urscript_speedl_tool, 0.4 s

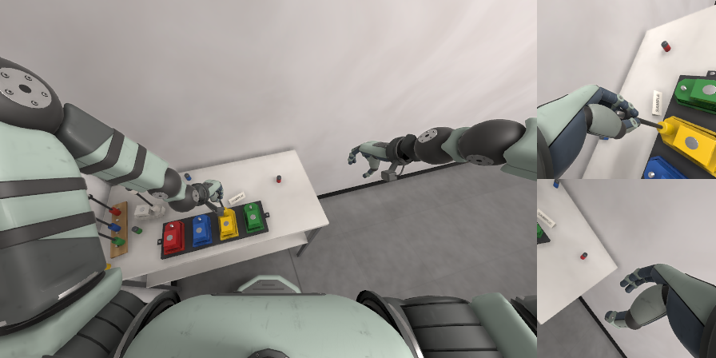R 270 424 325, -1 100 0, -42 0 91, 43, tips 13 11 104, 20 67 106, 6 67 105, -8 34 55. L -181 572 299, -1 100 -1, -19 -1 -98, 0, tips 14 -34 104, 20 -47 105, 5 -41 104, -8 -35 50. Base. Head 0 56. Camera 1555, 0 83 56, 100 0 0

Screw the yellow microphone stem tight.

speedl(in_tool([0.003, 0.001, -0.001, 0.00, 0.00, 0.00]), a=5) # right
rq_move(117) # right
set_thumb([0.000, 0.000, 0.000]) # right
set_index([0.000, 0.000, 0.000]) # right
set_middle([0.000, 0.000, 0.000]) # right
set_ring([0.000, 0.000, 0.000]) # right
speedl(in_tool([-0.003, -0.001, 0.001, 0.01, -0.02, 1.60]), a=5) # left
rq_move(254) # left
set_thumb([0.005, -0.006, -0.002]) # left
set_index([0.000, 0.000, 0.000]) # left
set_middle([0.000, 0.000, 0.000]) # left
set_ring([0.000, 0.000, -0.003]) # left
set_base([0.000, 0.000, 0.000])
set_head([0.00, 0.00])
